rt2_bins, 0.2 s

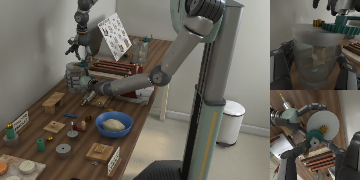R 591 -178 195, 1 -1 -100, 78 -63 1, 32, tips 0 -26 145, 23 103 129, 0 24 146, -23 102 129. L 627 -166 86, 61 -79 -9, -79 -61 1, 114, tips 0 68 145, 23 -63 147, 0 -64 147, -23 -64 147. Base. Camera 475 1311 792, -11 -88 -47, -99 10 6

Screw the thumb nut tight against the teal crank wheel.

0 128 128 128 128 128 128 190 128 129 128 128 128 128 128 128 128 128 128 128 128 128 128 128 128 128 54 128 128 128 128 128 128 128 128 128 128 128 128 128 128 128
